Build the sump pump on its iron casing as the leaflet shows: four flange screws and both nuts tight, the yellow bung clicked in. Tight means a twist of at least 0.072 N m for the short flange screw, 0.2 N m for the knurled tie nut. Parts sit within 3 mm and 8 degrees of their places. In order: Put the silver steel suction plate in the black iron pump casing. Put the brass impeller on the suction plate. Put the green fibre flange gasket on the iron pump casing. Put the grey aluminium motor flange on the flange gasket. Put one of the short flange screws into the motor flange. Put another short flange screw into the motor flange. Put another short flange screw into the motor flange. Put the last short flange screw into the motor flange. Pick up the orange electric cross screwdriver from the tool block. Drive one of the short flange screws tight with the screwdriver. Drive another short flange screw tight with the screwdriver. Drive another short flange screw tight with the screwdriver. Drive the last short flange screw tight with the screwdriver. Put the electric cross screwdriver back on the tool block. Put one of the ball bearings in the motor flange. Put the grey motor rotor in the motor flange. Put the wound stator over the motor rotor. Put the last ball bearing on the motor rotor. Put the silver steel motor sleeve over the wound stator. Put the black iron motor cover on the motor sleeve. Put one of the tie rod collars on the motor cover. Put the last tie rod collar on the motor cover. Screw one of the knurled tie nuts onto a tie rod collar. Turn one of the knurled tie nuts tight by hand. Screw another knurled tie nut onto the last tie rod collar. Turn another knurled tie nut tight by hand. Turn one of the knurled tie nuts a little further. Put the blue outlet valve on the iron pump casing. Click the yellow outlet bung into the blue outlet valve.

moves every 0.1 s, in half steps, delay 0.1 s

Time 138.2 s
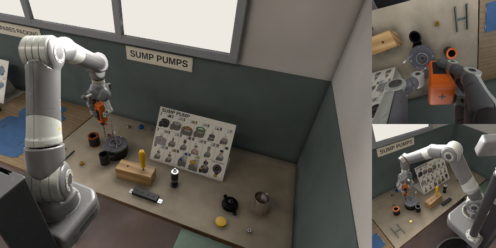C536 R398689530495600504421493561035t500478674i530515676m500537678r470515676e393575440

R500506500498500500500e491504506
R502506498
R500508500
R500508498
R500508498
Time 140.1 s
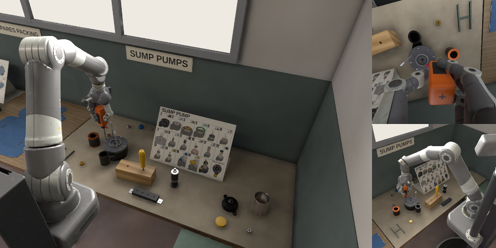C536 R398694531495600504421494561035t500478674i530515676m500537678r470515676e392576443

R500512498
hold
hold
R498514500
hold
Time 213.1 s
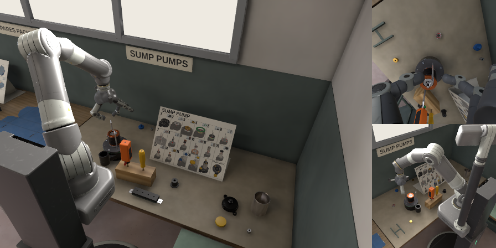C536 R399707547501600500577499564035t500468656i530625656m500526660r470625657e378582468

R465596562500500502500t500504502e473578574
R470602557t500499501i500499501m500497499e478582571
R477604553t500503499i500496504m500492497r500496503e486580562
R483600546t500501500i500500501m500498499r500499500
R488588532t500507498i500496503m500493497r500496503
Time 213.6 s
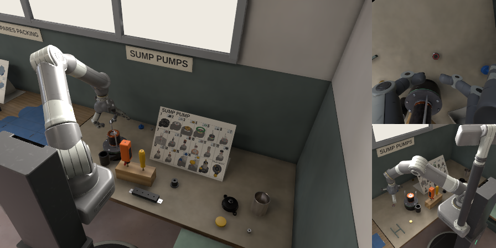C536 R391734562500600499577501564026t500470657i530624658m500520658r470622659e373605487

R494572519t500503501i500501499m500504502r500503498
R498552510i500503497
R502534502t500500501i500505496
R500518500i500505496
Ri500503497m500501500
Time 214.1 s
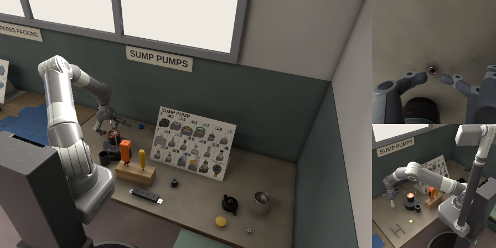C536 R390747565500600500577500564027t500473658i530624658m500523660r470625657e373614492

Ri500501499
Ri500502498
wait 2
R498510500
R498522500500498500500
R500524500
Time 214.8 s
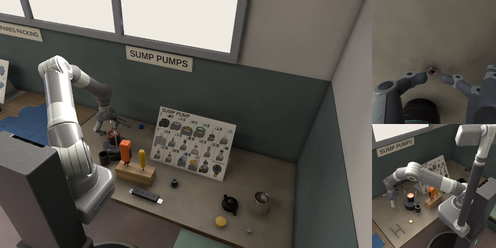C536 R390749565500600500577500564027t500473658i530623659m500524660r470625657e373615493

R500518500
R500510498
hold
hold
hold
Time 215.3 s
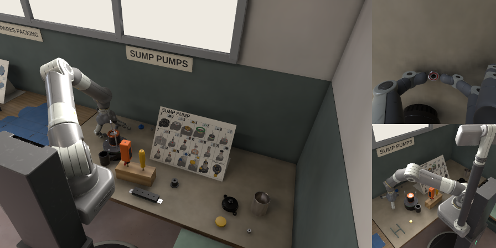C536 R390752565500600500577500564027t500473658i530623659m500524660r470625657e373617494

Rt500505500i500502498m500495500
hold
Rt500505500m500495500
Rt500504500i500502498m500495500
Rm500495500
Rt500500499i500502498m500497498
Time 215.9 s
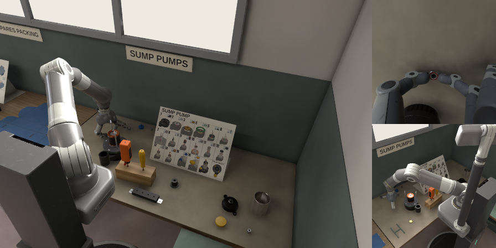C536 R390752565500600500577500564017t500478658i530622659m500519661r470625657e373617493

Rt500501498i500500499m500495497r500497502
Ri500498501r500495504
R500500500t500504498i500498501m500495498r500495504
Ri500499500m500494498r500492506
Rt500505498i500501499m500493498r500492506
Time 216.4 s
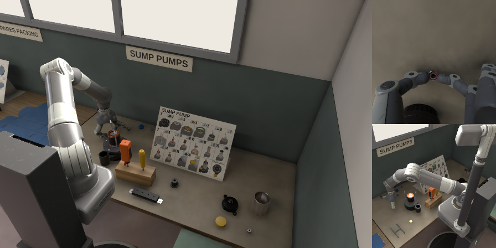C536 R390752565500600500577500564017t500478658i530614666m500517660r470620661e373617493

Ri500502499m500493497r500492506
Rt500506497i500502499m500492496r500492505
Rt500507497i500500499m500491496r500492505
Ri500498501m500490496r500492505
Rt500508496i500498501m500489495r500492505
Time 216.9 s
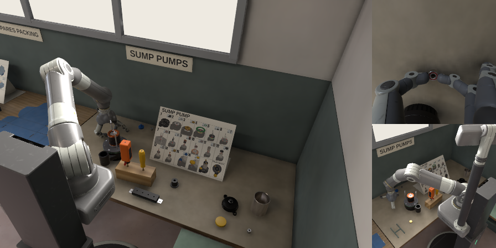C536 R390752565500600500577500564016t500478658i530611668m500517660r470609669e373617493

Rm500488494r500492505
Rt500508496i500501500r500492504
hold
Ri500500499r500492504
R498494498i500498501r500491504
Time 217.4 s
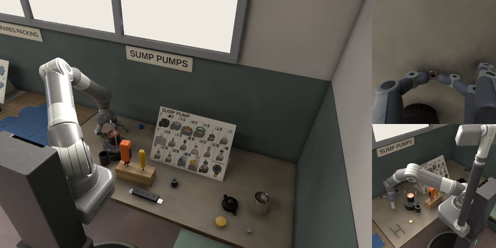C536 R390752565501600501577499564016t500478658i530609670m500517661r470605671e372617493

R498480498i500495503
R499454496i500493504r500493504
R502424492
R501400484
R501390474i500496502r500498501
